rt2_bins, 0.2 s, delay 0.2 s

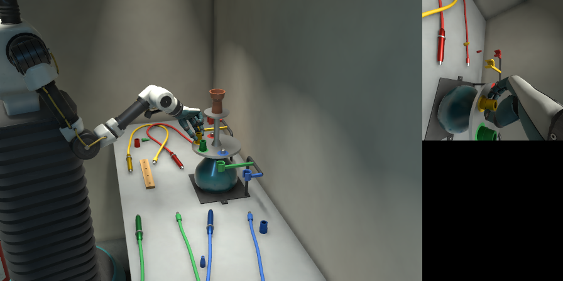R 541 -310 220, 33 -43 -84, 78 62 -1, 26, tips 15 26 124, 24 66 125, 6 67 125, -10 41 57, -22 40 53. Base. Camera -152 -1603 922, 45 77 -44, 87 -50 1

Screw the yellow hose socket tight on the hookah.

0 127 128 128 128 127 191 185 128 128 128 128 128 128 128 128 128 128 128 130 128 128 129 128 128 128
